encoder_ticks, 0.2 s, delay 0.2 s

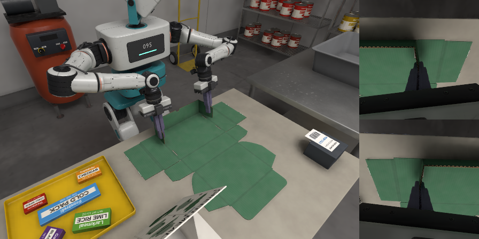R joints 102 38 -108 122 -103 76 -86, 427 -139 54, 26 -2 -97, 15 99 2, 2. L joints 76 44 -79 122 -113 93 -98, 434 159 54, 26 1 -97, -11 99 -2, 2. Torso joints 282. Base. Camera 999 -524 734, -58 49 -65, 64 76 1
3212,2485,818,3438,880,2911,1072,2,2909,2549,1153,3442,763,3112,936,2,282,0,0,2048

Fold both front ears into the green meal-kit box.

3211,2484,818,3439,878,2912,1079,36,2909,2549,1154,3440,766,3114,939,36,282,0,0,2048
